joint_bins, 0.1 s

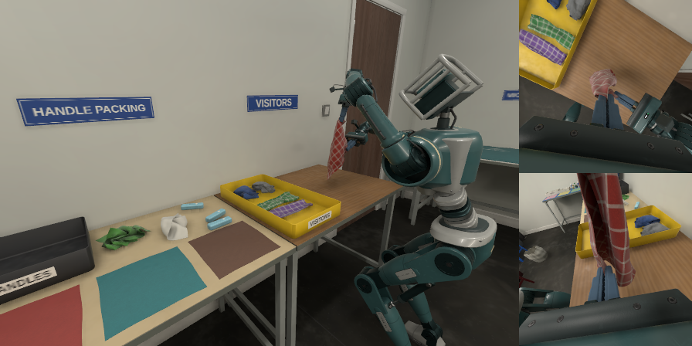R joints 82 45 -68 108 -61 53 -34, 436 -7 1021, 1 88 -48, 100 -1 0, 2. L joints 143 12 -108 72 -51 99 71, 445 49 1179, 19 6 -98, 26 -97 -1, 2. Torso joints 286. Base. Camera -260 1133 1287, 76 -58 -30, -62 -79 -2

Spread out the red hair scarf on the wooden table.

129 130 128 130 128 130 130 1 129 127 125 127 131 130 139 0 128 128 128 128
